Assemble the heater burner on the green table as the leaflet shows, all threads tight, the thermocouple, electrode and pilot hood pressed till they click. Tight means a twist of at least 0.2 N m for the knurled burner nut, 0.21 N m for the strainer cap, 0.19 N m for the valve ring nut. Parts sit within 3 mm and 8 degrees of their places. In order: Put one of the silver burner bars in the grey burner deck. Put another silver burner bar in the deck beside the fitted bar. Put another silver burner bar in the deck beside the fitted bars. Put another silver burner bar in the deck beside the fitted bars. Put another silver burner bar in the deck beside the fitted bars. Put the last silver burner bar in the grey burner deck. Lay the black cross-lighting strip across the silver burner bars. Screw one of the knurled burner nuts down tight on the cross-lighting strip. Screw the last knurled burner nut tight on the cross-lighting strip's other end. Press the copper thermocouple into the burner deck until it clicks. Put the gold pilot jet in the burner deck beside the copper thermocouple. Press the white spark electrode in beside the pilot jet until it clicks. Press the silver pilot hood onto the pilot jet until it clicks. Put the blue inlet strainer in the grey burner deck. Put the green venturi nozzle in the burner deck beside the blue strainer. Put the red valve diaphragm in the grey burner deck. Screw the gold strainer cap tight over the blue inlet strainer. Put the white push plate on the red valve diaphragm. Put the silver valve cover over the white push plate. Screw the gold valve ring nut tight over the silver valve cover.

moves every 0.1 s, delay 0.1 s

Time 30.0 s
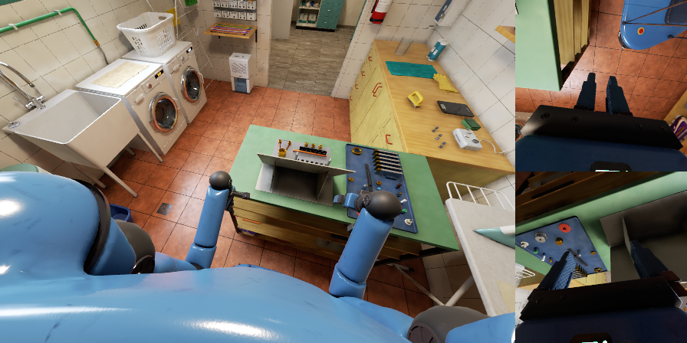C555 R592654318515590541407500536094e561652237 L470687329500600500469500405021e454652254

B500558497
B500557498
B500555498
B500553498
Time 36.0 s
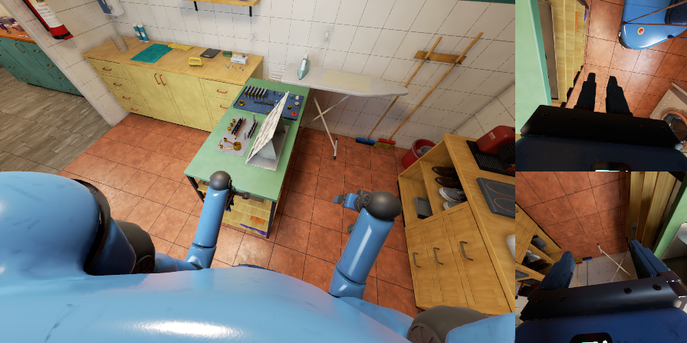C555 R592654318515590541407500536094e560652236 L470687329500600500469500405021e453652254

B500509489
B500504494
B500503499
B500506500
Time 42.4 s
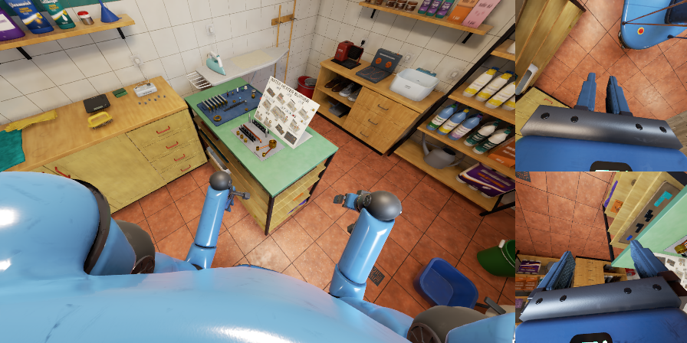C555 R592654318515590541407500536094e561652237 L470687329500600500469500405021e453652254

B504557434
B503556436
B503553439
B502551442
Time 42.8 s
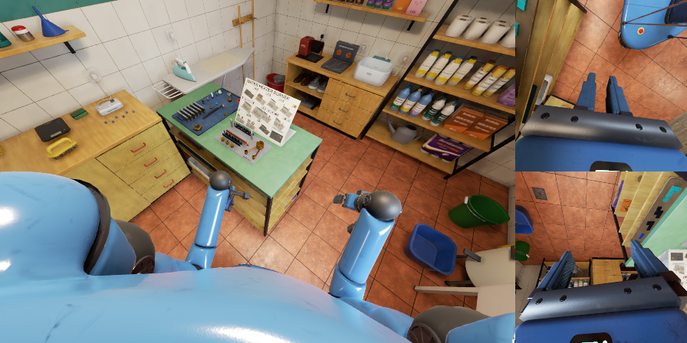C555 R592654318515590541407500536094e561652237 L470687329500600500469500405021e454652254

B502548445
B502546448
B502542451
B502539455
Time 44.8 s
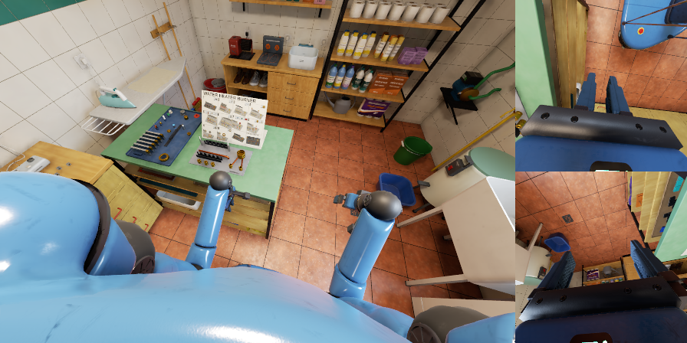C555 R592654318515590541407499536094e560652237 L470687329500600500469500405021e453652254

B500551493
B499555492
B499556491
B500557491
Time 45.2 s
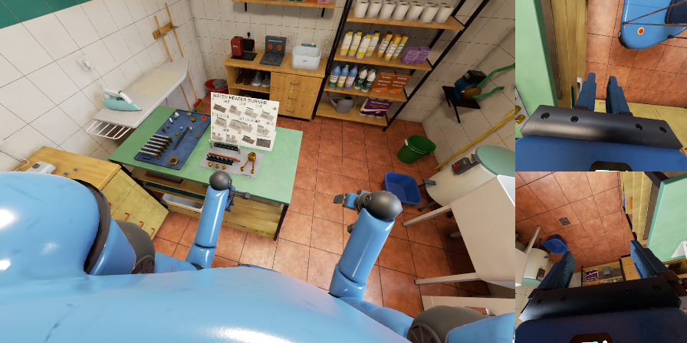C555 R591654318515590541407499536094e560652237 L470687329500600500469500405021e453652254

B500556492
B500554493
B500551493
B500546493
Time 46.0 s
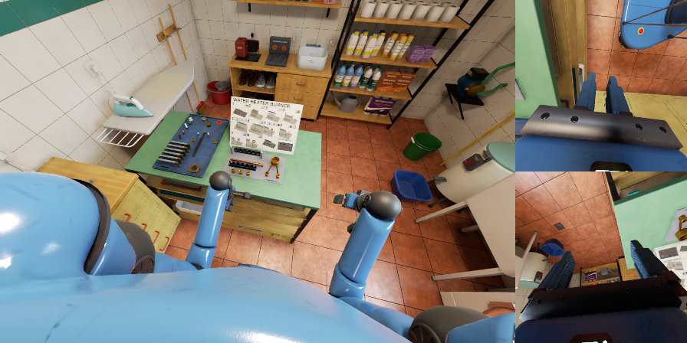C555 R592653318516590540407500536094e562652237 L471687329500600500469500405021e454652254

B500510499
hold
hold
hold
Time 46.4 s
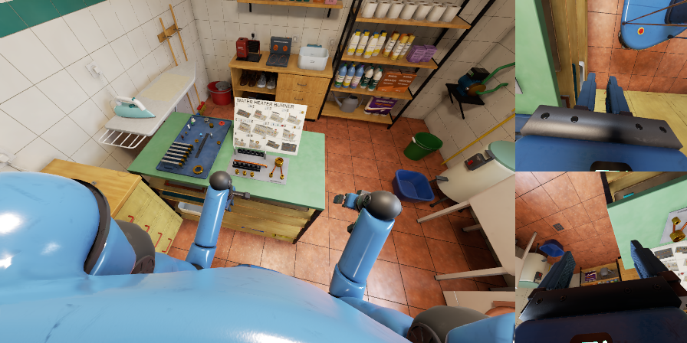C555 R592653318516590540407500536094e562652237 L471687329500600500469500405021e454652254

hold
hold
hold
hold
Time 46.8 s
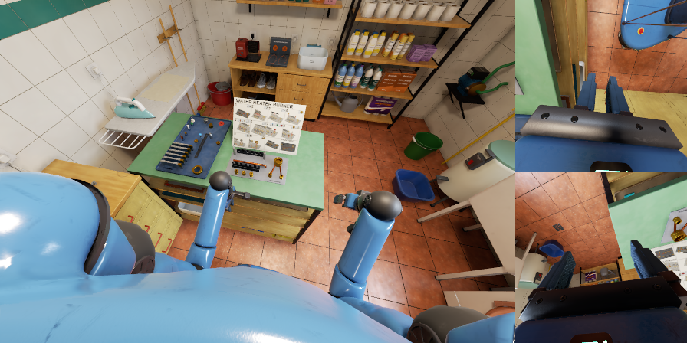C555 R592654318515590541407500536094e561652237 L470687329500600500469500405021e453652254

hold
hold
hold
hold
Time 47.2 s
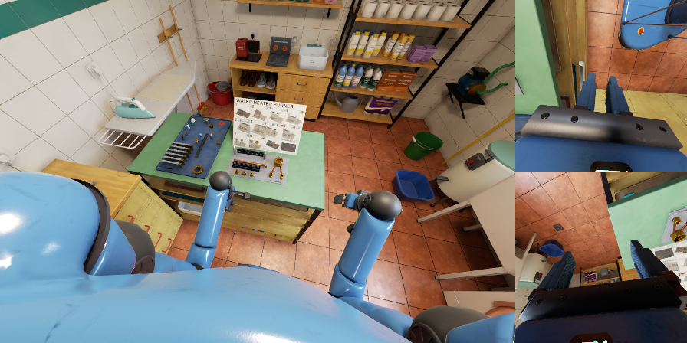C555 R592654318515590541407500536094e561652237 L470687329500600500469500405021e453652254

hold
hold
hold
hold
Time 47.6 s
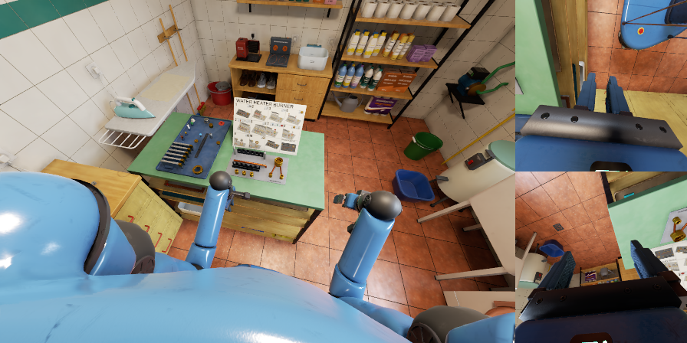C555 R592654318515590541407500536094e561652237 L470687329500600500469500405021e453652254

B503505500
B508513499
B514521499
B519529499
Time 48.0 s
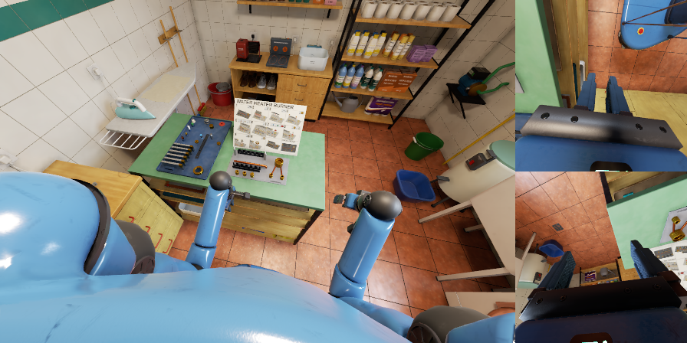C555 R591654319515590541407499536094e559652238 L470686329499600501469501405021e452652256

B525537499
B529544498
B532548498
B534551497
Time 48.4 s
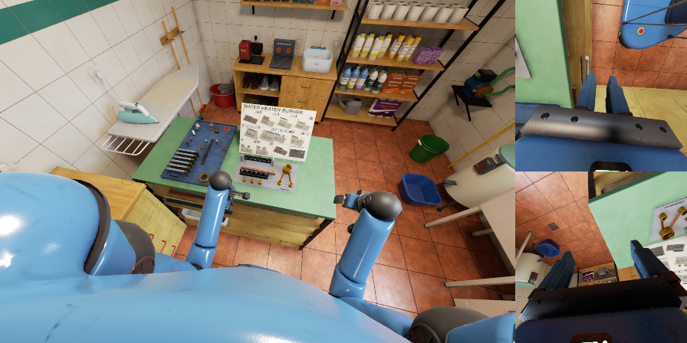C555 R592654318515590541407500536094e561652237 L470687329500600501469500405021e453652254

B536554497
B536555497
B536555498
B535553498
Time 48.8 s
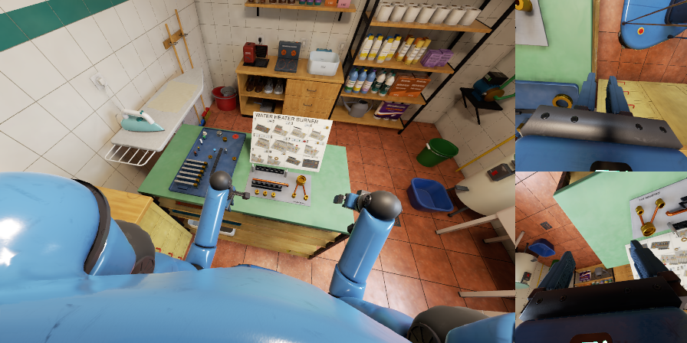C555 R592654318515590541407500536094e560652237 L470687329500600500469500405021e453652254

B533550498
B530545498
B525539498
B521532498
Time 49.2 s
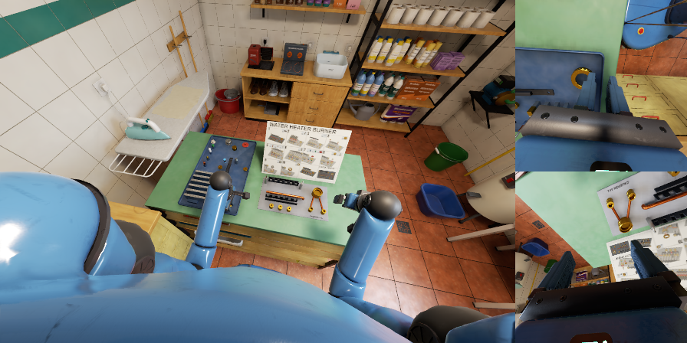C555 R592654318516590540407500536094e562652236 L471687328500600500469500405021e454652253

B516524499
B511516500
B505507500
hold
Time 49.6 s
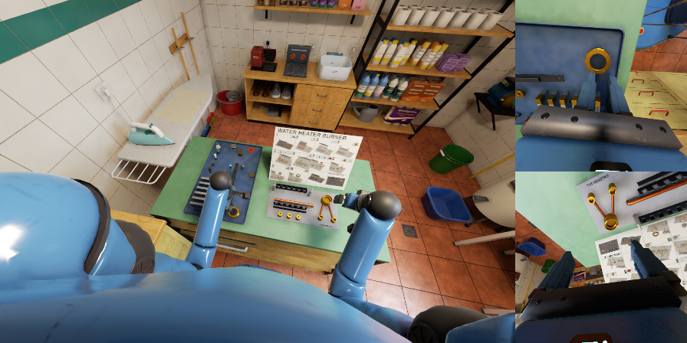C555 R592654318516590540407500536094e562652236 L471687328500600500469500405021e454652253

hold
hold
hold
hold
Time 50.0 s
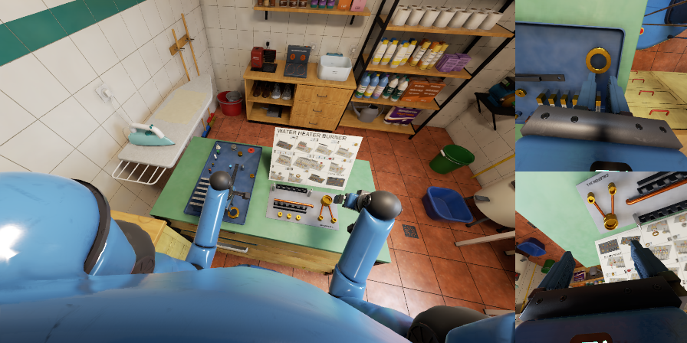C555 R591654318515590541407499536094e560652238 L470686329500600500469500405021e453652255

L496501505
L493502510500499500500
L485504523500498500500
L475506537500497500500
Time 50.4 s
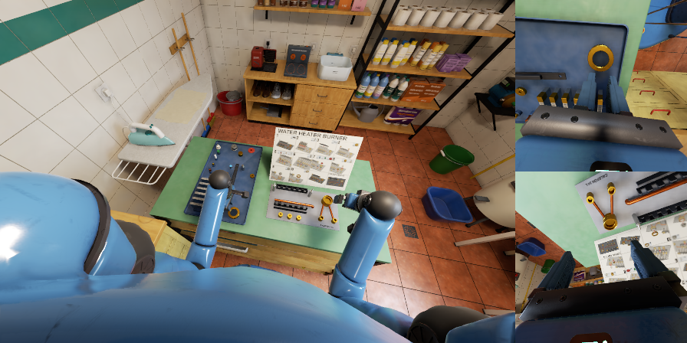C555 R592654318515590540407500536094e561652237 L469687330500600500469500405021e454652255

L466507548500496500500
L461508556500495500500
L459508558500495500500
L460507556500495501500
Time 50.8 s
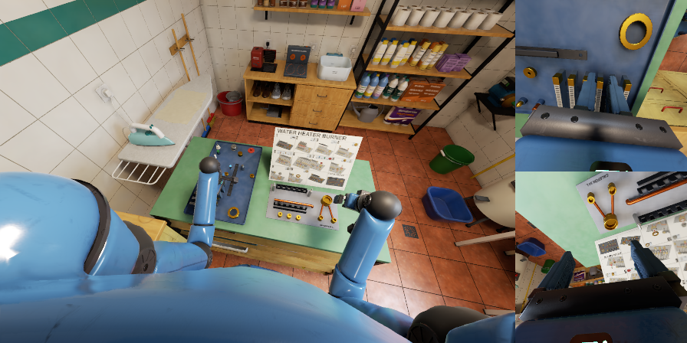C555 R592654318515590541407500536094e561652237 L455690351501600500475500403021e454650273

L467506547501496501500
L475504535501497500500
L485502521
L493501510501499501500
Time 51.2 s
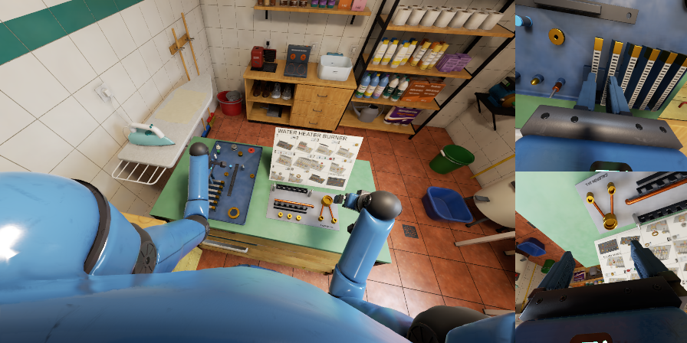C555 R592654318515590541407500536094e561652237 L440693370501600499481499402021e450644292

L498500504
hold
hold
hold
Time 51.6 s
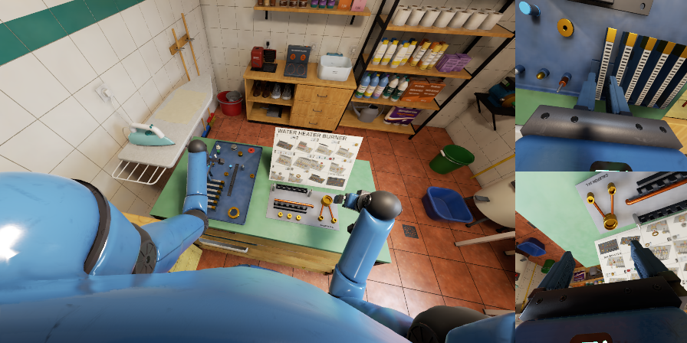C555 R592654318515590541407500536094e561652237 L438694374500600500482500402021e449643295

hold
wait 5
L503506498
L506512497
L505516497
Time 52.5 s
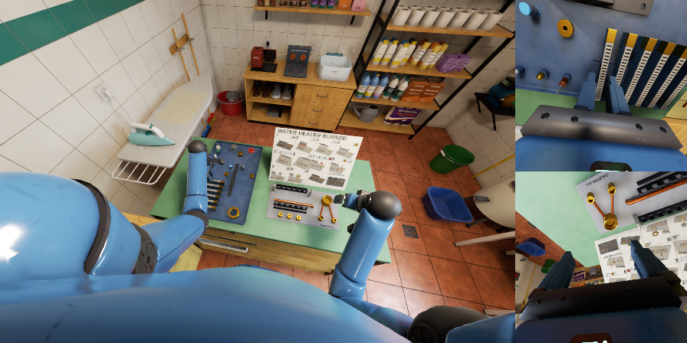C555 R592654318515590541407500536094e561652237 L439695373500600500482500402021e449643294

L503516499
L501512500
L500506500
L500502500
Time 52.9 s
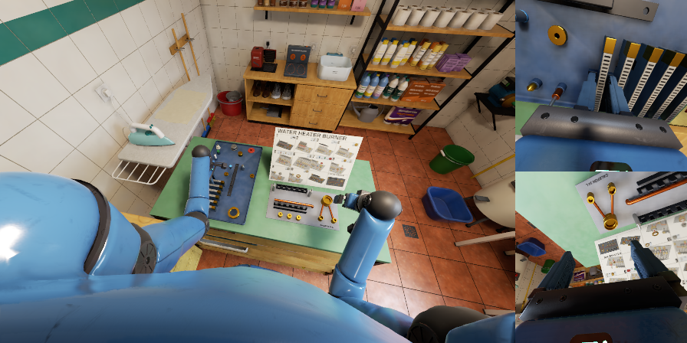C555 R592654318515590541407500536094e561652237 L441701373500600500482500402021e449644293

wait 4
L500500500500500500479
hold
hold
hold
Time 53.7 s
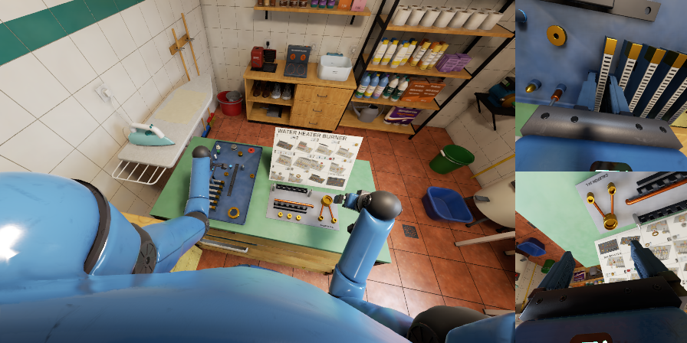C555 R592654318515590541407500536094e561652237 L441702373500600500482500402021e450644293

hold
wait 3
L500499500
L500498500
L500494500
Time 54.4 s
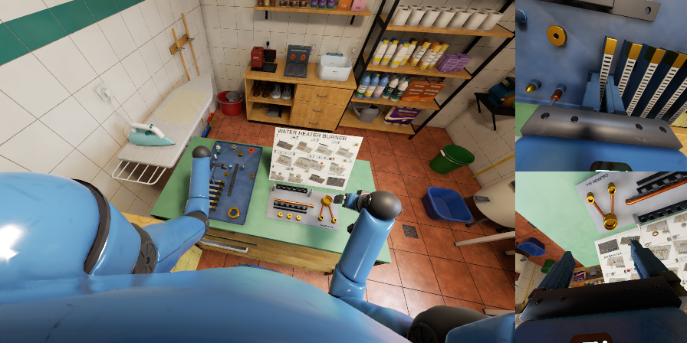C555 R592654318515590541407500536094e561652237 L441702373500600500482500402011e450644293

L501487499500501500500
L507474498500504500500
L518458496500509500500
L534454492499517500500
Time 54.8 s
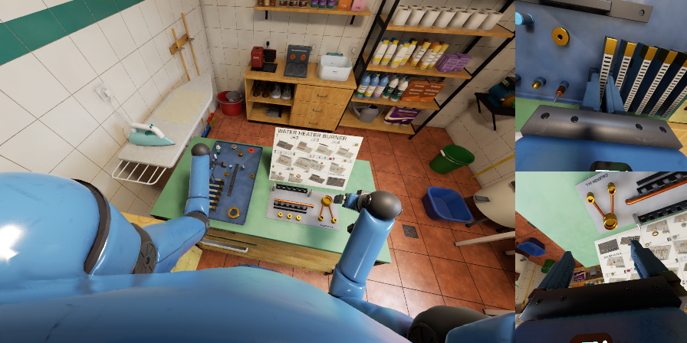C555 R592654318515590541407500536094e561652237 L442696372500600500480500402011e450644293

L550462489499526500500
L561475487499532500500
L566489485499534499500
L567497485499534499500
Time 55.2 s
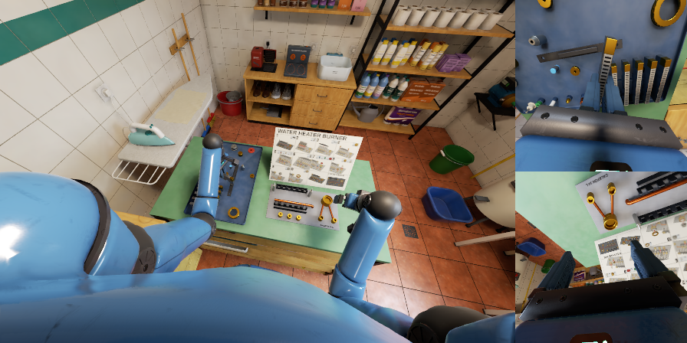C555 R592654318515590541407500536094e561652237 L458680369499600501452500412011e457644292

L567500485500534499500
L567500486500535499500
L567500486499535500500
L567500485499534500500
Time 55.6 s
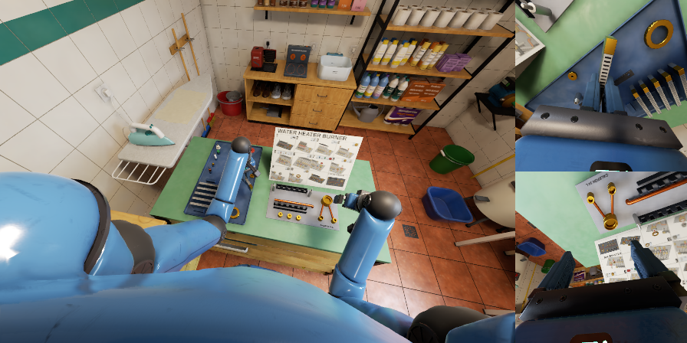C555 R592654318515590540407500536094e561652237 L491679362500600500412500453011e466644290

L566500486500534499500
L559500487500530499500
L548500490500524499500
L533500493500517499500
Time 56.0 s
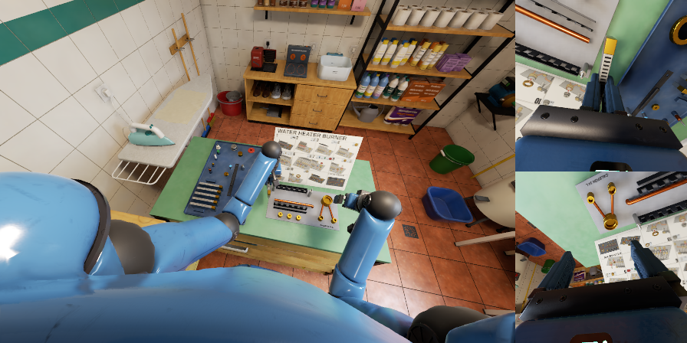C555 R592654318515590541407500536094e561652237 L516679357499600500400499496011e477641292

L518499496500510499500
L507499498
L502500499500501500500
L500500500
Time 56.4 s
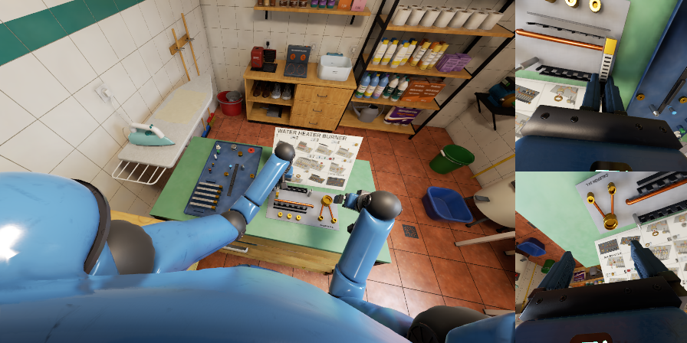C555 R592654318515590541407500536094e561652237 L528679354500600500402500518011e481639293

hold
hold
L502506498
L503513496
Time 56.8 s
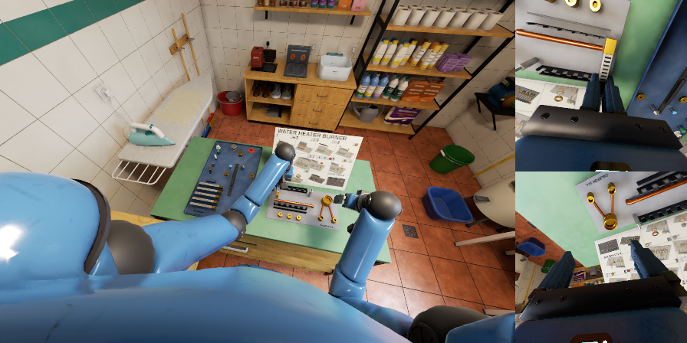C555 R592654318515590541407500536094e561652237 L529679354500600500402500518011e482639293

L502520496
L502525498
L501527499
L500526499
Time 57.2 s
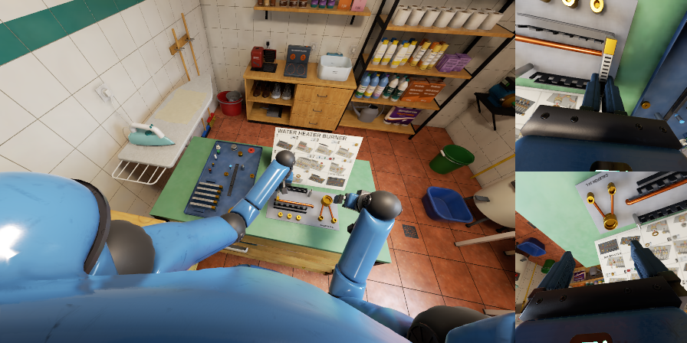C555 R592654318515590541407500536094e561652237 L530689353500600500402500518011e481640291

L500521500
L500515500
L500508500
L499503499
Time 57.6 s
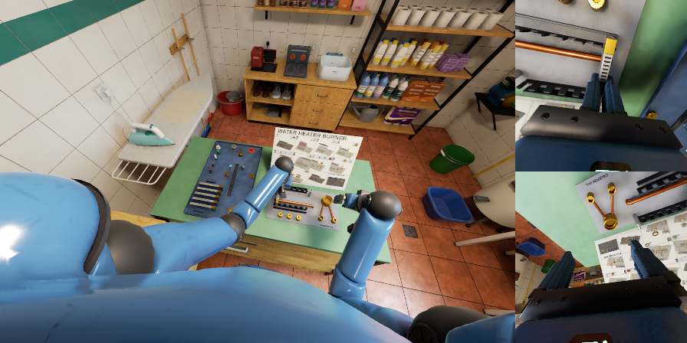C555 R592654318515590541407500536094e561652237 L530697353500600500402500518011e481641290

hold
L500500500
hold
hold
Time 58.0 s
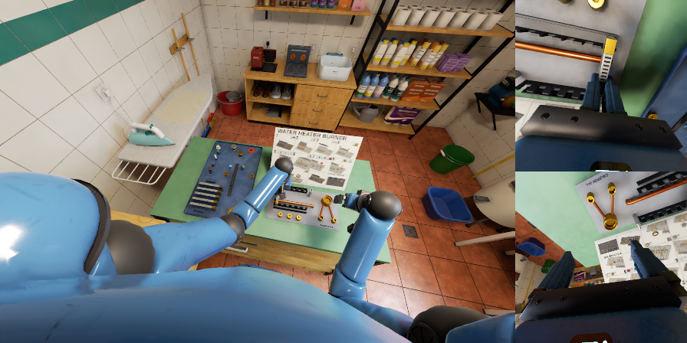C555 R592654318515590541407500536094e561652237 L530698353500600500402500518011e481641290

hold
hold
L500500499500500500510
L500500499500500500509
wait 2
L500495500
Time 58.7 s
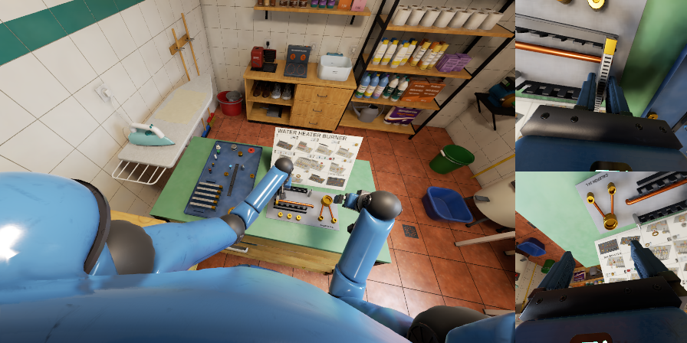C555 R592654318515590541407500536094e561652237 L530698353500600500402500518021e481641290

L500486500
L499483500500499500500
L499486500
L492491501500496500500
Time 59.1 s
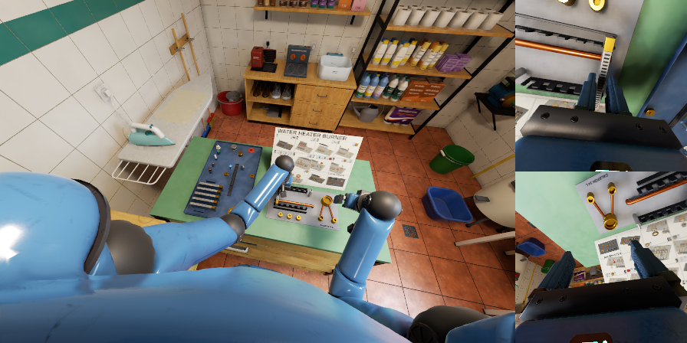C555 R592654318515590541407500536094e561652237 L530693353500600500402500518020e481641290

L481496503500491500500
L465500505500483500500
L448502507500475500500
L437502508500469500500
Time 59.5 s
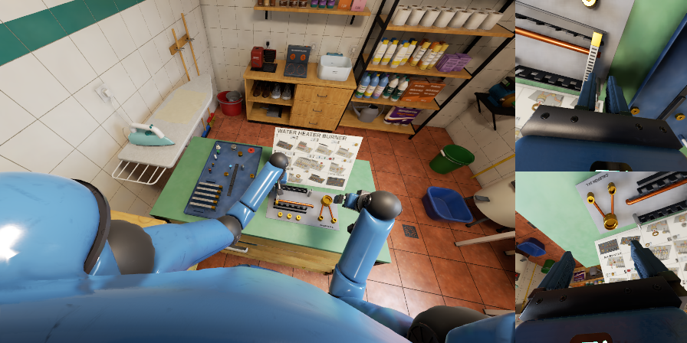C555 R592654318515590541407500536094e561652237 L521691354500600500400500503020e476643289

L433502508500467500500
L432502508500466500500
L432502509500466501500
L432502509500466501500
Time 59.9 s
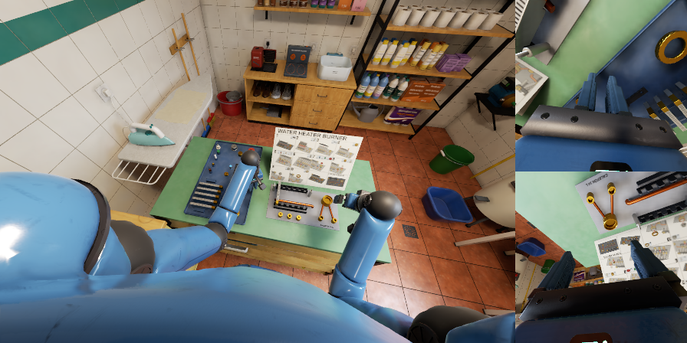C555 R592654318515590541407500536094e561652237 L493692358501600500410501456020e465647284

L432502509500466501500
L432502509500466501500
L433502509500467501500
L440502509500471501500
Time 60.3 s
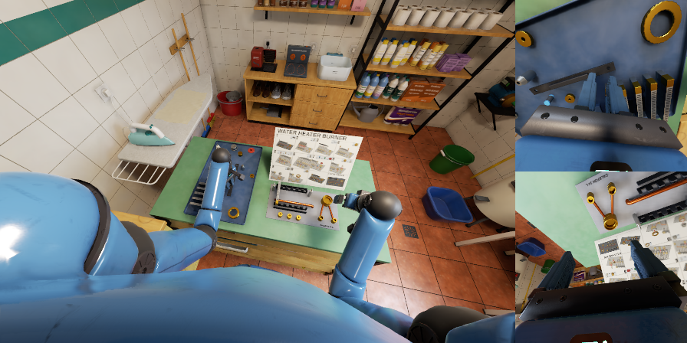C555 R592654318515590541407500536094e561652237 L462693362501600500444500417020e456648283

L451501508500476501500
L466501505500483501500
L482500503500491500500
L493500501500497500500
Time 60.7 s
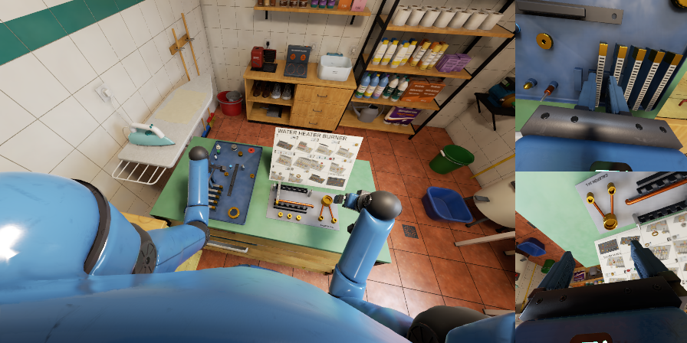C555 R592654318515590541407500536094e561652237 L441694364501600500478500402020e450647286

hold
hold
hold
hold
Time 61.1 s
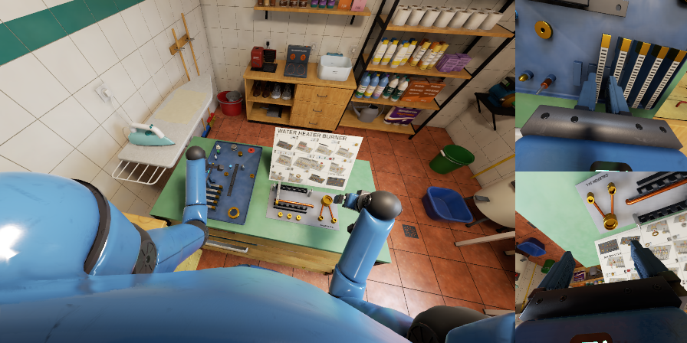C555 R592654318515590541407500536094e561652237 L439694365501600500481500402020e449646286

L500505501500499500500
L501511502
L501515502501499501500
L501516501
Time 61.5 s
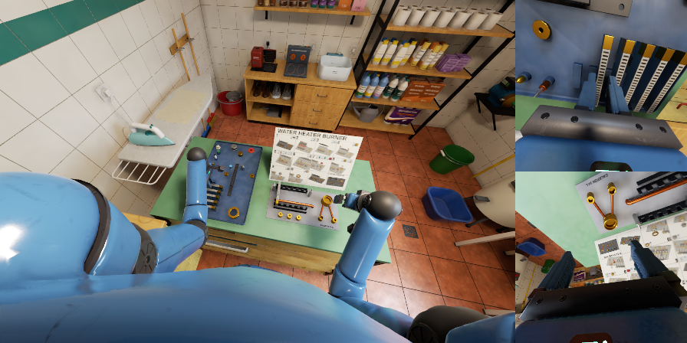C555 R592654318515590541407500536094e561652237 L439697365500600500482500402020e449646287

L501512500
L500506500
hold
hold
